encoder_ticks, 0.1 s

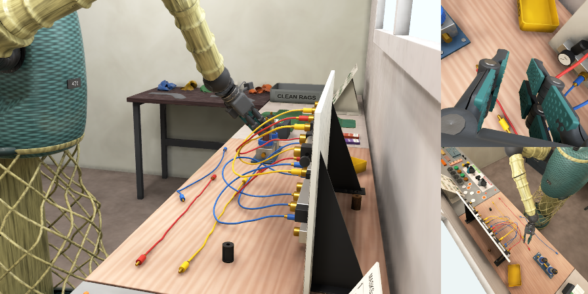R joints 118 -5 50 104 47 32 -78, 696 315 184, 50 46 -73, 67 -74 0, 26. Torso joints 711. Camera 1089 -1113 527, -34 90 -27, 94 35 0
3386,1987,2616,3229,2581,2411,1163,26,711

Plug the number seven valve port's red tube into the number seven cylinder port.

3367,2005,2620,3255,2503,2366,1135,26,712
